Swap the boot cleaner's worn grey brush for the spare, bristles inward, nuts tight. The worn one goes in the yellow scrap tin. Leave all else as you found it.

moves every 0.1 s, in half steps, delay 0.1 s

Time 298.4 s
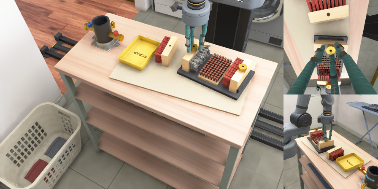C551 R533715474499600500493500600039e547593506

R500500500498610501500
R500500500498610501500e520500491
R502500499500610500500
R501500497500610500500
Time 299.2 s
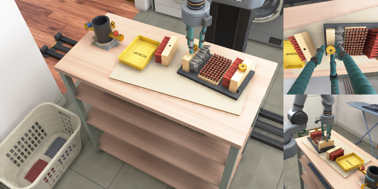C551 R533715474500600500600500498039e553593502

R500500500501610502500
R502500499498610501500
R500498500498610501500
R500498500500610500500
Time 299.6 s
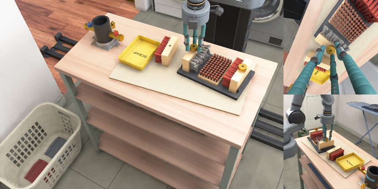C551 R533715474499600500565500424039e556593501

R500500500501610502500
R500502500501610502500
R500500500500610500500
R500500500500610500500
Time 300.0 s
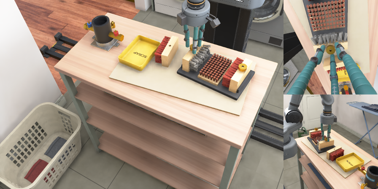C551 R533715474499600500488500401039e558594500

R499500498499610503500
R502500499501612502500
R502500499500612500500
R500500500500606500500
